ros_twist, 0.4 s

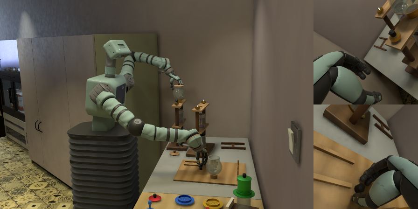R 615 -221 23, 0 0 -100, 51 86 0, 26, tips 12 20 104, 18 58 105, 4 59 105. L 397 360 344, -1 0 -100, -97 25 0, 38, tips 13 -14 105, 18 -64 105, 3 -64 105. Base. Camera 736 -1928 697, -20 96 -20, 98 20 -3

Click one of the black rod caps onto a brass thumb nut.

right_twist: {linear: {x: 0.001, y: 0.001, z: -0.002}, angular: {x: 0.00, y: 0.00, z: 0.00}}
right_gripper: {position: 0.017}
right_thumb: {thumb_x: 0.000, thumb_y: 0.014, thumb_z: 0.000}
right_index: {index_x: 0.000, index_y: -0.011, index_z: 0.000}
right_middle: {middle_x: 0.001, middle_y: -0.011, middle_z: 0.000}
left_twist: {linear: {x: 0.000, y: 0.000, z: 0.000}, angular: {x: 0.00, y: 0.00, z: 0.00}}
left_gripper: {position: 0.038}
left_thumb: {thumb_x: 0.000, thumb_y: 0.000, thumb_z: 0.000}
left_index: {index_x: 0.000, index_y: 0.000, index_z: 0.000}
left_middle: {middle_x: 0.000, middle_y: 0.000, middle_z: 0.000}
cmd_vel: {linear: {x: 0.000, y: 0.000}, angular: {z: 0.000}}
